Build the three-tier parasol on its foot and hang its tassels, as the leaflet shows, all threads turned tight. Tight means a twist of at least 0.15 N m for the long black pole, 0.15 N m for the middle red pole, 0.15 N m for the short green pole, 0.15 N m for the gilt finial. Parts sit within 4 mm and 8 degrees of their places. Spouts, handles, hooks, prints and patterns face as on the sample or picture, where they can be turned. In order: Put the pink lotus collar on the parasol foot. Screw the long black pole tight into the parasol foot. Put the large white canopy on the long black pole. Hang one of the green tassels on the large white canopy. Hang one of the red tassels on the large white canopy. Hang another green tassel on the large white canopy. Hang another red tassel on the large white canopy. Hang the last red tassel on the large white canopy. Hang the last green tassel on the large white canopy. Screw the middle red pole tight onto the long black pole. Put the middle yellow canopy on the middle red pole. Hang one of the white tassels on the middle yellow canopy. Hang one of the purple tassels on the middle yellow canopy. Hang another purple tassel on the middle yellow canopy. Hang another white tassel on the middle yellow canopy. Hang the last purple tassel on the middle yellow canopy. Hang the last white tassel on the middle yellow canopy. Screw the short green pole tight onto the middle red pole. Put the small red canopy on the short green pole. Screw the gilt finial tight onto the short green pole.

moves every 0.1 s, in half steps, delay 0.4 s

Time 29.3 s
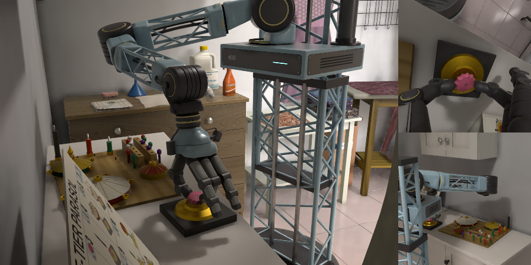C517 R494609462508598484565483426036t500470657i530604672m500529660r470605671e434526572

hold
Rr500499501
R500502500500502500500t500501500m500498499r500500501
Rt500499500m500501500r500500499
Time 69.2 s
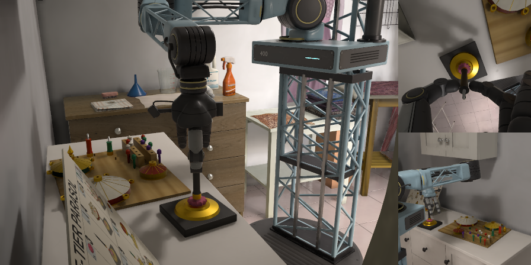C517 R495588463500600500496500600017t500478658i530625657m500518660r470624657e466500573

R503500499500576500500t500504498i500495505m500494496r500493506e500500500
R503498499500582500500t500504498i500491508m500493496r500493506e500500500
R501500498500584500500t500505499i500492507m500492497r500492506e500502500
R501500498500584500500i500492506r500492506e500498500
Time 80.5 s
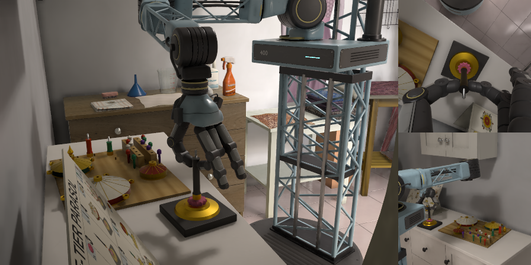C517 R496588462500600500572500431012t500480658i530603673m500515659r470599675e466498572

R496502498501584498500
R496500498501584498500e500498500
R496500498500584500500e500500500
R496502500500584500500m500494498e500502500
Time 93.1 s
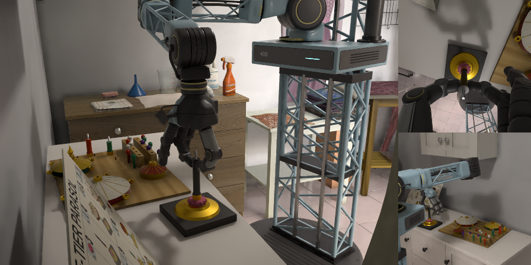C517 R495589463500600500439500579012t500480658i530595676m500515659r470595676e466496573

R500500500500416500500t500496500m500504500
R500500500500416500500t500494500i500513493m500506500r500514493e500500500
R500500500500416500500i500517491m500506500r500517491e500504500
R500500500500416500500t500498500i500517490r500520487e500504500
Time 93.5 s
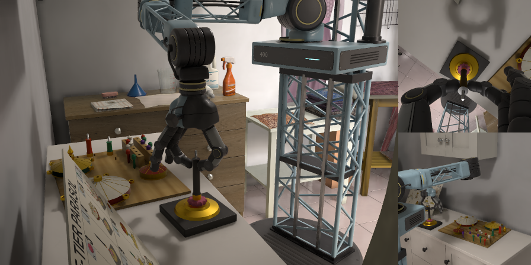C517 R494589462500600500411500545015t500478658i530595676m500516660r470595676e466497572

R500500500500416500500t500501500i500516489r500515490e500500500
R501500498499416502500t500502500i500513490r500512490e500502500
R501500498499416502500r500508494e500502500
R503500499500416500500i500505496r500505496e499506502
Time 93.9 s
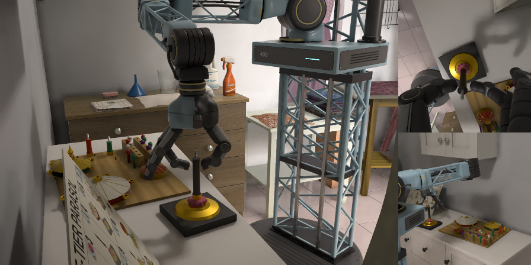C517 R494589462500600500401500487026t500473658i530608669m500522660r470608669e466497572

R503498499500416500500
R501500498500416500500e500500500
R500500500500416500500e500504500
R502500501500416500500i500501499e500504500
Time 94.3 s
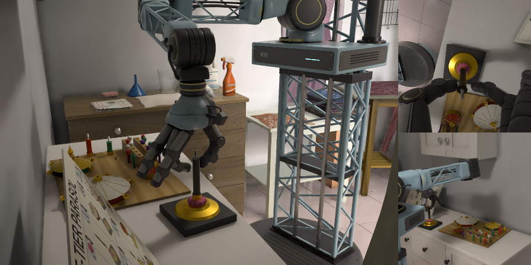C517 R495589462500600500430500428026t500474658i530624658m500523660r470624657e466498572

R502498501500416500500e500500500
R502500501500416500500e500502500
R500500500500416500500e500502500
R500500500499416502500i500502498e500500500
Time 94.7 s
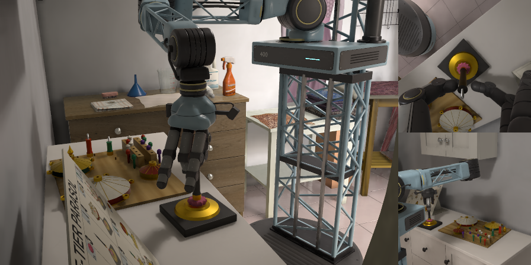C517 R495589462500600500476500403026t500474658i530624658m500523660r470625657e466498572

R502500501499416502500e500500500
R502500501500416500500e500500500
R502500501500416500500e500502500
R500500500500416500500e500502500
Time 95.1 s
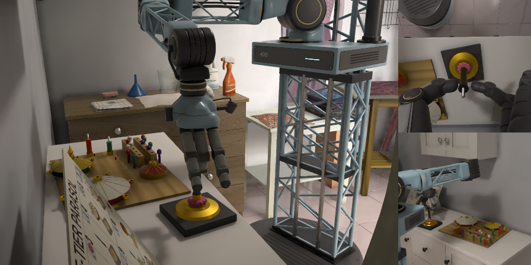C517 R495589462500600500534500406026t500474658i530623658m500523660r470625657e466498572

R502500501500416500500e500502500
R499498502500416500500e499504502
R501500503499416502500
R499500502499416502500e500500500
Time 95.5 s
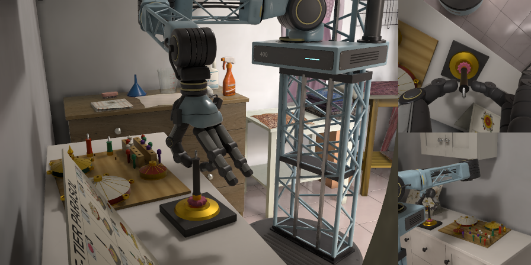C517 R495589462500600500585500448026t500474658i530623659m500523660r470625657e466499572

R502500501500416500500e500504500
R500500500500416500500
R499500502500416500500e500502500
R499498502499416502500
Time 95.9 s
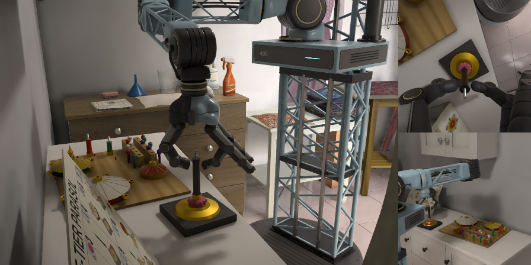C517 R495589463500600500600500498026t500474658i530623659m500523660r470625657e466499572

R499500502500416500500e500502500
R497498501500416500500e500500500
R500500500500416500500e500504500
R500500500499416502500e500500500
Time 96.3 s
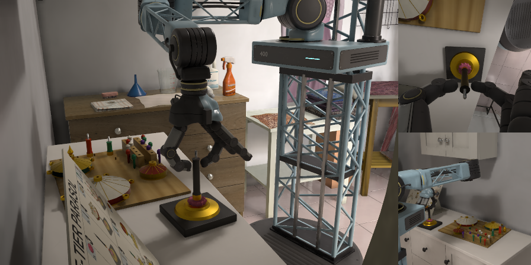C517 R495589463500600500584500554026t500474658i530623659m500523660r470625657e466499572

R500500500499416502500e500500500
R499500502500422500500e500500500
R499500502500450500500
R500500500500480500500
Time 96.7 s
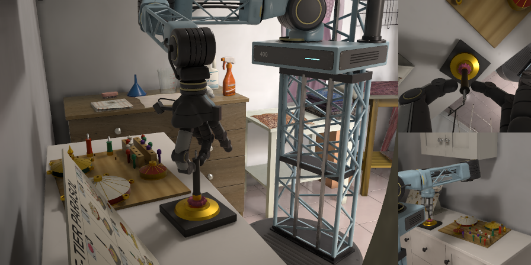C517 R495589463500600500539500592026t500474658i530623659m500523660r470625657e466499573

hold
hold
hold
Rt500503500i500502498m500497500
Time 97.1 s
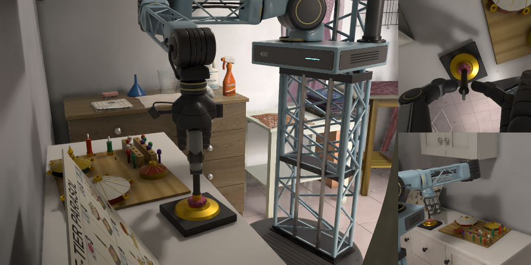C517 R495589463500600500495500600026t500474658i530623659m500523660r470625657e466499573

R500498500500502500500t500505500m500496500
R500500500500504500500m500496500
Rt500504500m500496500
R500500500500502500500t500503500m500496500
R500500500500504500500t500503500m500496500
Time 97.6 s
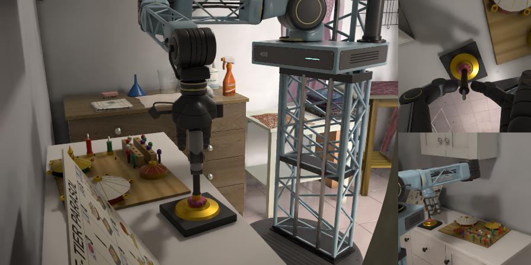C517 R495589463500600500495500600023t500476658i530622659m500522660r470625657e466499573

Rt500499500m500500501
R500504500500508500500t500501499i500501499m500496498r500499501
R500504500500530500500t500504497i500498502m500491495r500495504e499512502
R500504500500556500500t500507496i500494505m500488493r500491508
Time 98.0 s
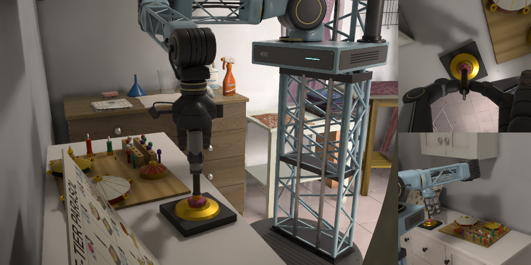C517 R495589463500600500497500600015t500480658i530622660m500517660r470625657e466499573

R503502499500574500500t500506497i500492506m500490495e500502500
R503502499500580500500t500507497i500492506m500489495r500492506
R503500499500584500500i500494504r500492506e500502500
R502500496500584500500i500498501r500492505
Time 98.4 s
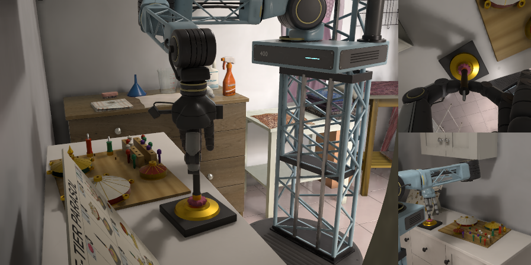C517 R495589463500600500512500599012t500480657i530620661m500516659r470621660e466499573

R502502496501584498500r500493505e500502500
R502500496500584500500e500502500
R502502496500584500500i500504497r500496502
R503502495500584500500r500501499e501504494
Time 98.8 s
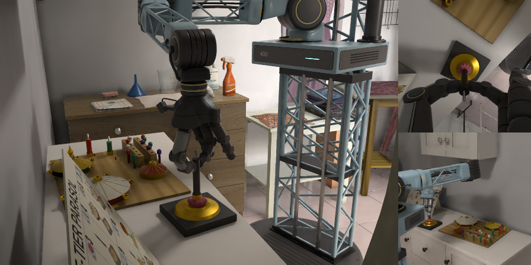C517 R495589463500600500563500577011t500481657i530607671m500516659r470611668e466499573

R501502494500584500500i500505497r500501499
R501502494501584498500r500497501e497504496
R501502494500584500500e502504492
R499502493500584500500r500495503
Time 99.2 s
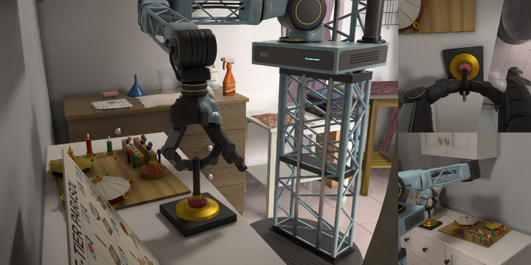C517 R495589463500600500596500529011t500481657i530603673m500516659r470604672e466499573

R497500494500584500500t500506498r500494503e502496492
R497502494501584498500e502502492
R497502494501586498500r500498501e502502492
R497502494501586498500r500498501e502500492
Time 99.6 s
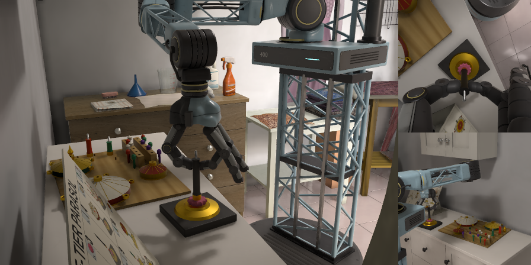C517 R496589463500600500595500470011t500481657i530608671m500515659r470602673e466500573

R497502494500584500500e502502492
R494502494500584500500e501506494
R494502494501584498500e497502496
R493502496501584498500e501498498
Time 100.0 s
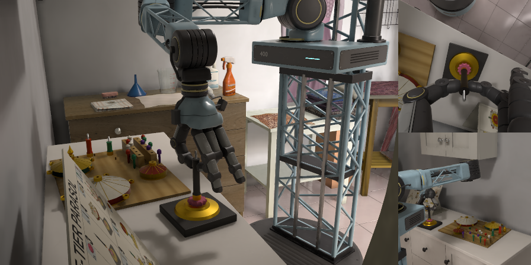C517 R496590463500600500562500421011t500481657i530608670m500515659r470598675e466499572

R493502496500584500500e500504500
R493502496500584500500e500500500
R494502499501584498500e500498500
R496504500501584498500e500500500
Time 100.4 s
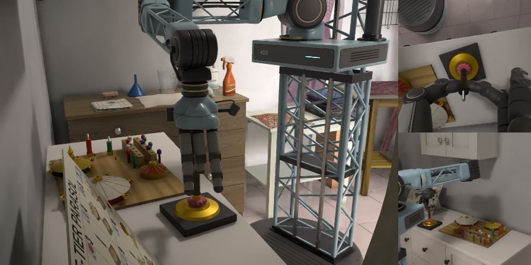C517 R496590462500600500507500400011t500480657i530608670m500514658r470596676e466499572

R496502498501586498500e499506502
R496502500500586500500
R496504500500584500500e500502500
R496504498500584500500
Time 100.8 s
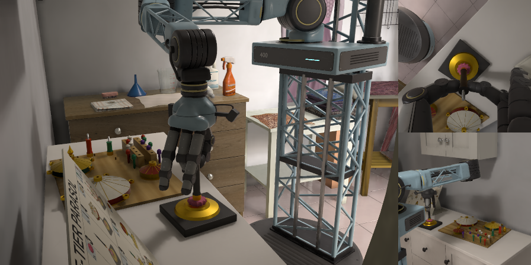C517 R495589462500600500450500413011t500480657i530608670m500514659r470596676e466499572

R496504498501584498500e500504500
R497502501501586498500t500508496m500492496r500499500e500502500
R497502501501586498500e500502500
R499502502500584500500e500500500
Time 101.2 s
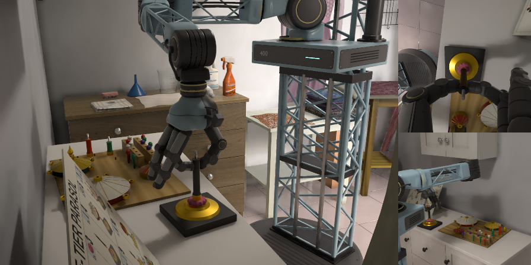C517 R495590463500600500410499456011t500480657i530608670m500514658r470596676e466499572

R498502504500584500500e500500500
R500500504500580500500e500500500
R500500504501552498500
hold
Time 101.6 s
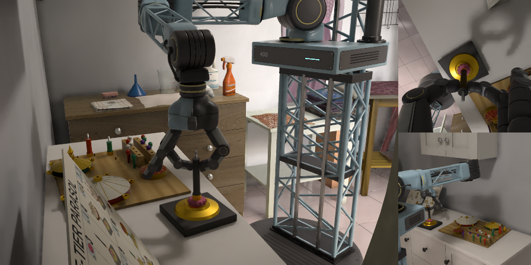C517 R495590462500600500401500514011t500479658i530608670m500514658r470595676e466499572

R501500503500504500500
hold
hold
hold
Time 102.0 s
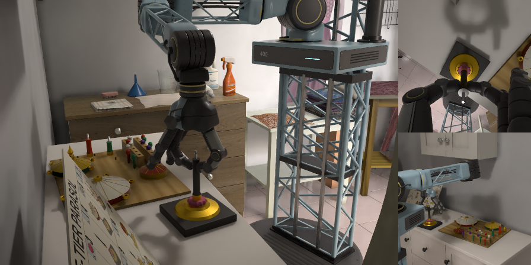C517 R494590462500600500417500556011t500480657i530608670m500514658r470595676e466499572

Rt500513493i500502499m500484492r500503499
R499500502500500500500t500519489m500475485
R499500502500502500500t500519488i500501499m500474484r500501500
Rt500519488m500473483r500498500
R501504503500502500500i500501499r500498500
R501506503499504497500r500498500
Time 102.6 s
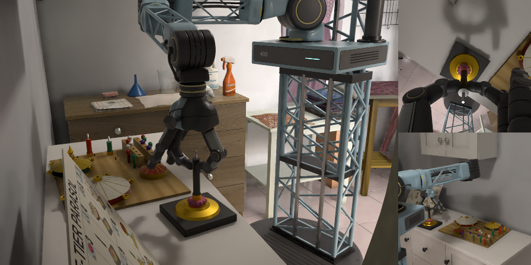C517 R494590462500600500418500557010t500481657i530608670m500514658r470597676e466499572

R501506503499504497500
R501508503
R501508503500506500500
R501508503498510499500e498510508
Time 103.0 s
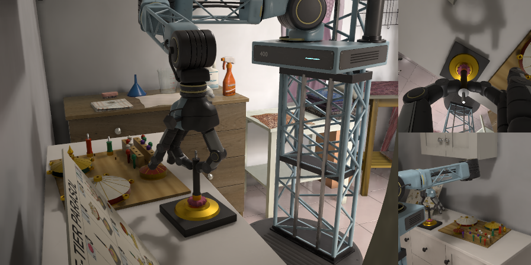C517 R494590462499600500419499558010t500481657i530604673m500514659r470595676e466498572

R501508503498512499500e498510508
R501508503499512497500e497512505
Re499510502
hold
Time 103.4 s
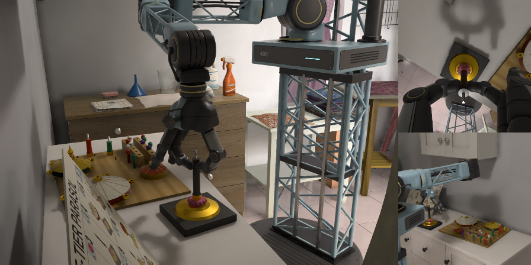C517 R494590462499600501421499561010t500481657i530604673m500514659r470594676e466498572

hold
hold
hold
R501506503498504499500
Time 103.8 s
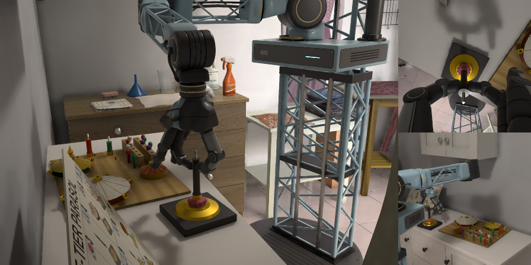C517 R494590462500600500425499566010t500481657i530604673m500515658r470594676e466499572

R501504503498508499500
R501504503498508499500
R501506503501508498500
hold
hold
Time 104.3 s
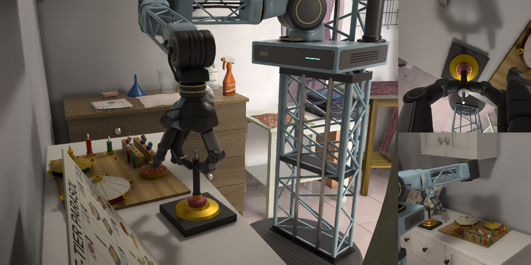C517 R494590462500600500425499566010t500481657i530604673m500514658r470594676e466499572

R501506503498506499500
R501506503498510499500
R501506503498510499500
hold
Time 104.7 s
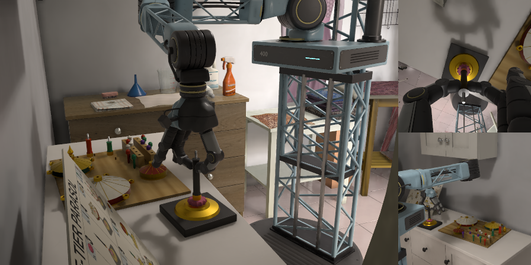C517 R494590462499600501428499570010t500481657i530604673m500514658r470594676e466499571

hold
R502502501
R502500501499502497500t500515491i500503498m500479488
R502500501499500497500t500505498i500501499m500492497
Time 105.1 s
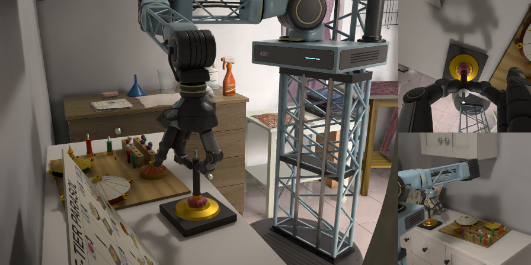C517 R494590462499600501432499573010t500481657i530604673m500514658r470594676e466498572

R501500503498498499500t500499500i500501500m500499500
R501500503498496499500m500501500
hold
R500502500500496500500t500499499i500501500e500508500
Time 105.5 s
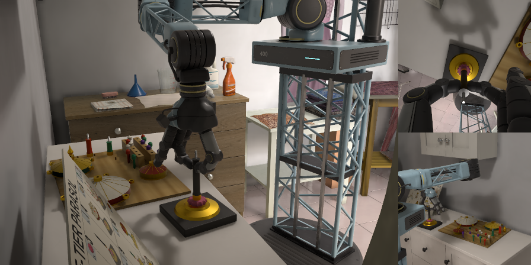C517 R494590462500600501432499574010t500481657i530603673m500514659r470594676e466498572

Rt500497500i500502499m500503500r500504498
Rt500493500i500508495m500508500r500512494
Rt500490500i500513491m500512500r500520489
Rt500494500i500509493m500509501r500516490
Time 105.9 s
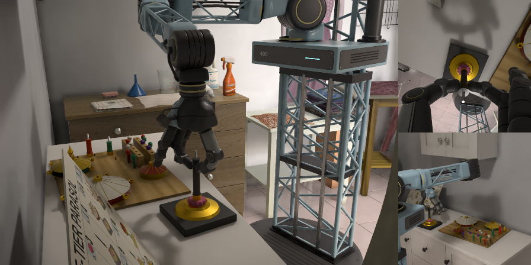C517 R494590463500600500431500572014t500479658i530604673m500516659r470594676e466498572

Ri500512490m500504501r500514491
Ri500510492r500510492
Rr500508494
Ri500508493r500505496
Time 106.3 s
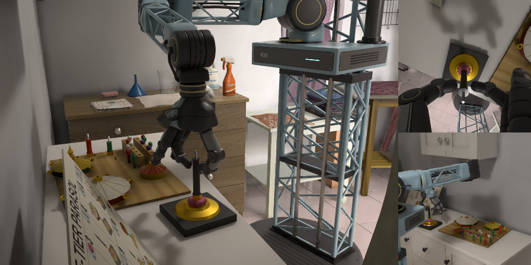C517 R494590463500600500430500571030t500472657i530612667m500525659r470610668e466499572

hold
Ri500503497
R502490501i500504496
R502474501
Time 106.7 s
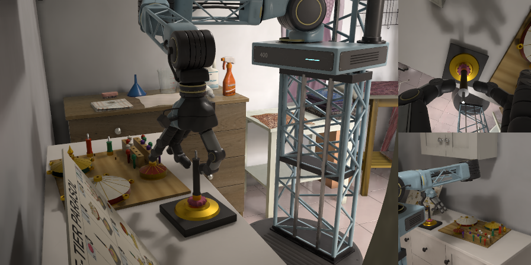C517 R494590463500600500430500571034t500470657i530621660m500527660r470623658e466499572

R500456500e499480506
R498440499i500503497e500474504
R485434506500502500500e499466515
R464434517500506500500e497462526
R436456529500512500500i500503497e493478542
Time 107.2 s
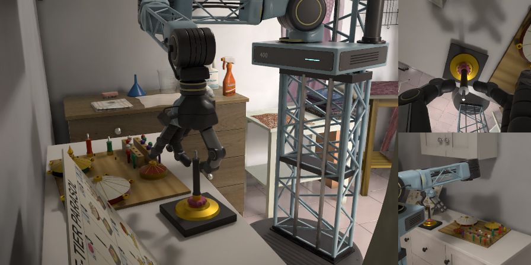C517 R495588463500600500430500571034t500470657i530621660m500527660r470624657e466498572

R414494537501514498500e490498552
R405530541501514498500e489518553
R402546542500516500500i500503497e490524552
R404548543500516500500e492524548
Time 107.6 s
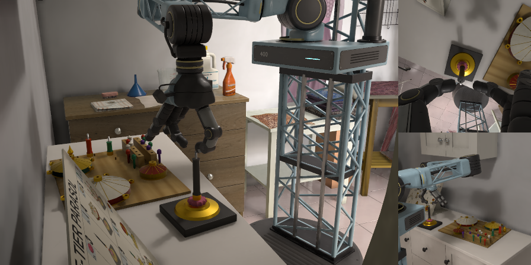C517 R492575464499600500431500573034t500470657i530620661m500527660r470624657e466491576

R404548543499516502500i500503497e493528542
R405548541499516502500i500506494e494528536
R406550542499516502500e496528537
R404550543500516500500e497528530
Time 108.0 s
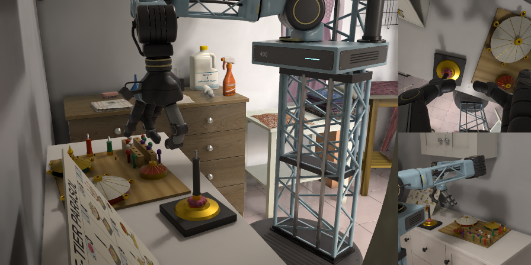C517 R473578472500600500439500579034t500470657i530619662m500527660r470624657e464493586

R404548543502516501500e497530526
R405544541501514503500e499528522
R413546539501512503500e500528521
R432544529499510502500
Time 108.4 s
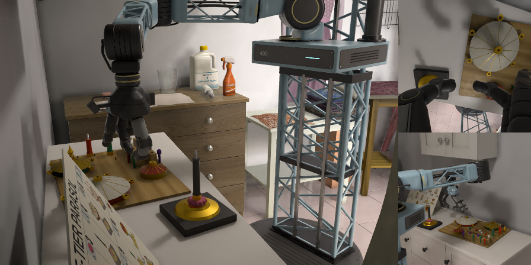C517 R454588480501600500448500586034t500470657i530619662m500527660r470624657e462499594

R458536518499508502500
R482526508499506502500
hold
hold
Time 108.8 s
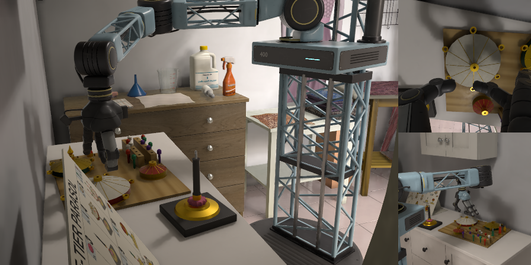C517 R435598489501600500457500590034t500470657i530619662m500527660r470624657e462505598

hold
hold
hold
hold
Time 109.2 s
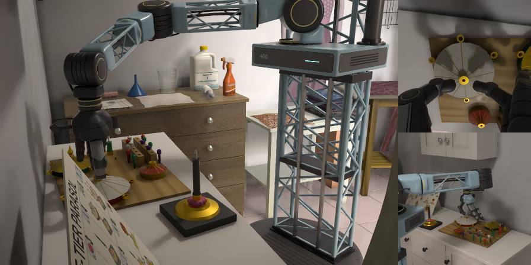C517 R429603491500600500461500592034t500470657i530619662m500527660r470624657e462508599

hold
R500510500
R501520498
R501524498
R500520500
R502512501
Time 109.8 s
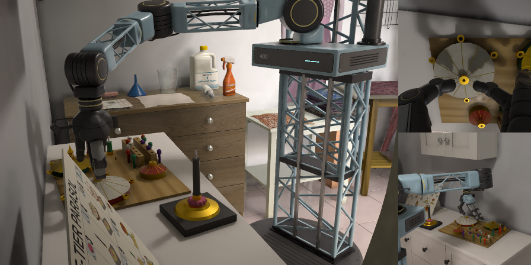C517 R429603491500600500461500592034t500470657i530619662m500527660r470624657e462508599

hold
R500500500
Rt500502500m500498500
Rt500505500m500495500
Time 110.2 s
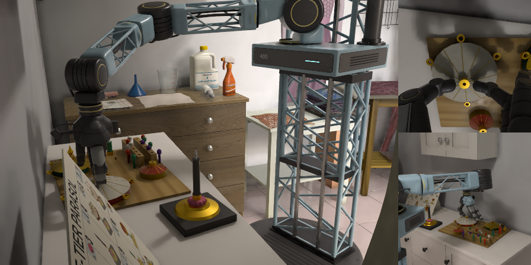C517 R429607491500600500461500592034t500470657i530619662m500527660r470624657e462509598

Rm500495500
Rm500495500
Rt500503500m500495500
Rm500495500
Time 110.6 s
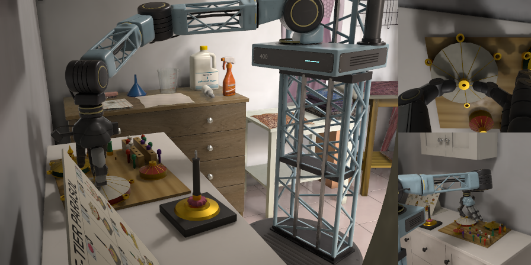C517 R429608491500600500461500592032t500471657i530619662m500526660r470624657e462510598

Rt500503500m500495500
Rt500498500m500495500
Rt500500499m500499499
Rt500503498i500503497m500497498r500497502
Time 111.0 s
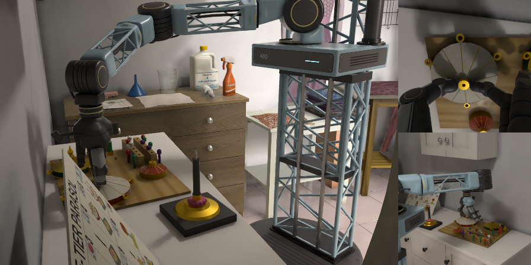C517 R429608491500600500461500592021t500475658i530619662m500519660r470624657e462510598

Ri500499501r500494505
Rt500504499i500497502m500496499r500493506
Ri500497502r500492506
Ri500498502r500492506
Rr500494504
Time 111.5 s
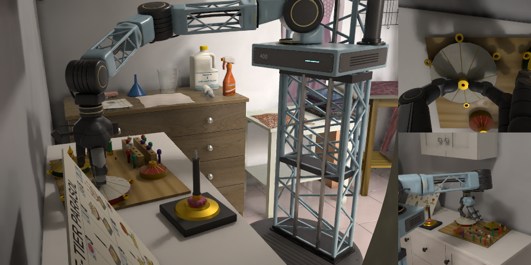C517 R429608491500600500461500592019t500475658i530619662m500517660r470623658e462510598

Ri500501499r500493504
hold
R500500500i500498501r500494504
R500498500i500497502r500495503
